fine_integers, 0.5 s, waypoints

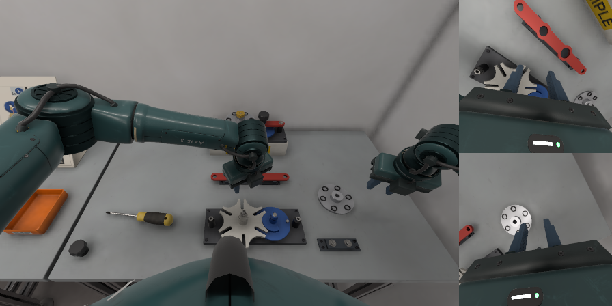R 421 -388 119, 27 -12 -95, -39 -92 1, 33. L 449 -44 94, 21 -2 -98, 44 -89 11, 48. Base. Head 0 46. Camera 110 0 564, 70 0 -72, 0 -100 0
42134,-38765,11887,29826,-5961,4531,3338,44878,-4401,9374,29781,7050,3062,4829,0,0,0,11,7989

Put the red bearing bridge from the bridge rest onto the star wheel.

42136,-38749,11884,29828,-5961,4528,3338,50128,-5139,7736,25821,17396,1206,4829,-5,-1,-1,28,7974
